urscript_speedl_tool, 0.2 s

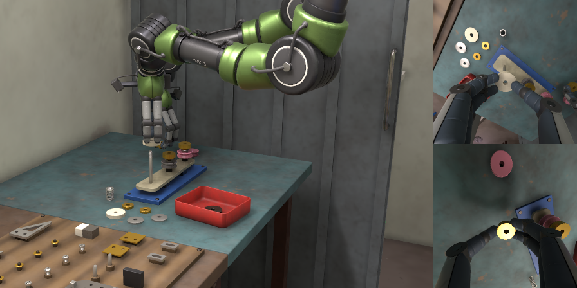R -131 502 1603, 13 99 -11, 76 -17 -62, 19, tips 0 -19 144, 12 17 145, -12 18 145. L -135 414 1382, 0 100 0, -15 0 99, 20, tips 0 19 145, 12 -18 147, -12 -18 148. Base. Camera 560, 1 30 95, 100 -2 0

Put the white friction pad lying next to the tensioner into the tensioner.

speedl(in_tool([0.000, 0.000, 0.000, 0.00, 0.00, 0.00]), a=5) # right
rq_move(248) # right
set_thumb([0.000, 0.000, 0.000]) # right
set_index([0.000, 0.000, 0.000]) # right
set_middle([0.000, 0.000, 0.000]) # right
speedl(in_tool([0.007, -0.002, 0.010, 0.00, 0.00, 0.00]), a=5) # left
rq_move(244) # left
set_thumb([0.000, 0.000, 0.000]) # left
set_index([0.000, 0.000, 0.000]) # left
set_middle([0.000, 0.000, 0.000]) # left
set_base([0.000, 0.000, 0.00])
